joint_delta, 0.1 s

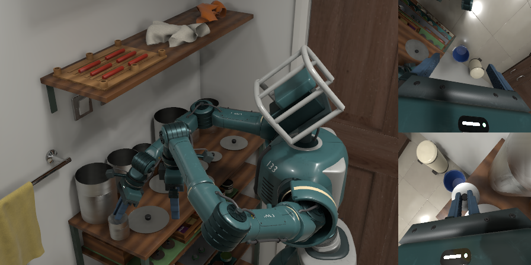R joints 92 22 -103 79 -105 54 40, 619 -48 92, 45 21 -87, 41 -91 0, 14. L joints 126 44 -95 107 -59 102 -115, 380 171 329, 0 0 -100, 0 100 0, 110. Torso joints 391. Base. Camera 224 1253 1176, 7 -86 -50, -100 -7 -2

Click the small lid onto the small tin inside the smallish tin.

R537526492556503517537486 L499500499502499498501500 T502 B500500500
